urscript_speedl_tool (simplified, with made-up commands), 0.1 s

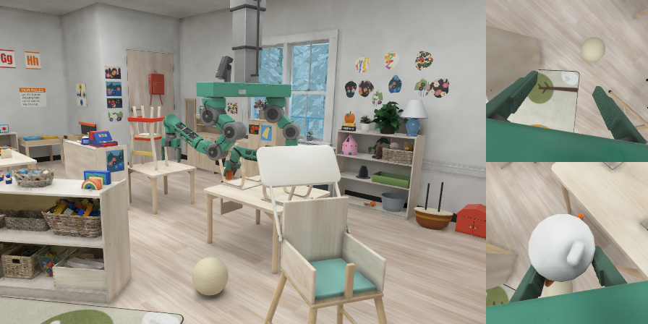R -94 605 2501, -24 80 55, 92 0 40, 61. L -452 433 2181, -3 100 6, 94 5 -34, 104. Base. Camera 1370, 0 20 98, 100 -2 0

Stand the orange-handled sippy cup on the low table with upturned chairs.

right: speedl(in_tool([0.087, 0.138, 0.168, -0.37, 0.06, 0.43]), a=5)
right: rq_move(129)
left: speedl(in_tool([0.000, 0.000, 0.000, 0.00, 0.00, 0.00]), a=5)
left: rq_move(0)
set_base([0.000, 0.000, 0.00])
